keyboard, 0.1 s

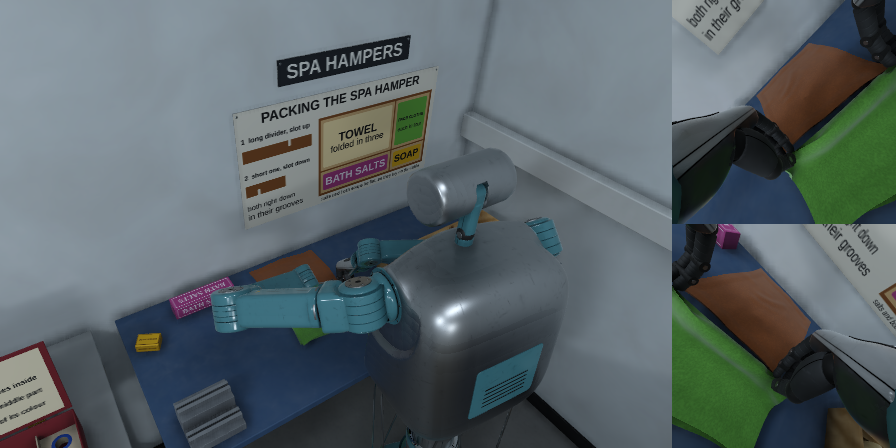R 60 1146 1180, 6 100 -8, -55 10 83, 1, tips 16 40 123, 21 55 124, 4 56 123. L -101 1147 1075, 6 99 -9, 54 -11 -84, 0, tips 16 -42 122, 21 -57 124, 5 -56 123. Base. Camera 1200, 1 60 80, 100 -2 0

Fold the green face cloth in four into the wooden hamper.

R> a4 f7 w6 i1 x1 L> a4 f8 w5 i1 j1 x1
